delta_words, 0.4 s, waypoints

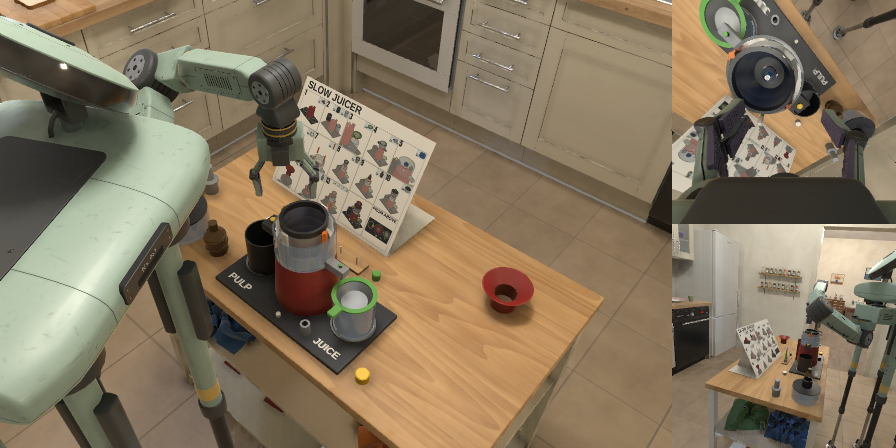R -104 797 924, 1 100 5, -100 1 -4, 94. Base. Camera 1100, 0 70 72, 100 1 0

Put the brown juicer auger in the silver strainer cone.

R left 127 down 65 away 81 tipnear 12 close 54 B500500500
